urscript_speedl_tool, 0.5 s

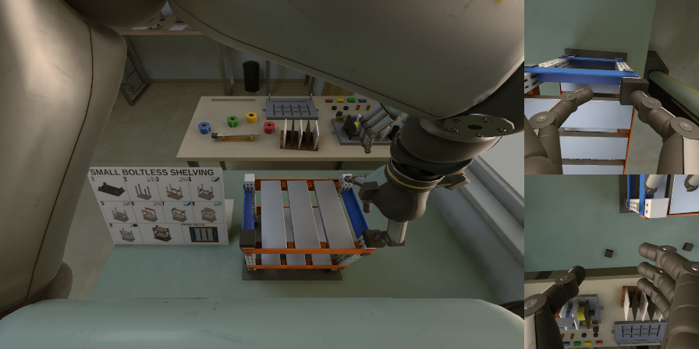R 297 297 339, 0 100 -1, -100 0 -2, 59, tips 0 -39 145, 23 38 147, 0 38 147, -23 38 146. L 229 346 152, 15 99 -1, 0 -1 -100, 42, tips 0 30 145, 23 -102 129, 0 -29 147, -23 -102 129. Base. Head 0 52. Camera 1418, 0 79 62, 100 0 0

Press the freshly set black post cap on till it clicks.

speedl(in_tool([0.001, 0.001, -0.001, 0.00, 0.00, 0.00]), a=5) # right
rq_move(135) # right
set_thumb([0.000, 0.000, 0.000]) # right
set_index([0.000, 0.000, 0.000]) # right
set_middle([0.000, 0.000, 0.000]) # right
set_ring([0.000, 0.000, 0.000]) # right
speedl(in_tool([-0.002, 0.001, 0.026, 0.00, 0.00, 0.00]), a=5) # left
rq_move(170) # left
set_thumb([0.000, 0.000, 0.000]) # left
set_index([0.000, 0.000, 0.000]) # left
set_middle([0.000, 0.000, 0.000]) # left
set_ring([0.000, 0.000, 0.000]) # left
set_base([0.000, 0.000, 0.000])
set_head([0.00, 0.00])
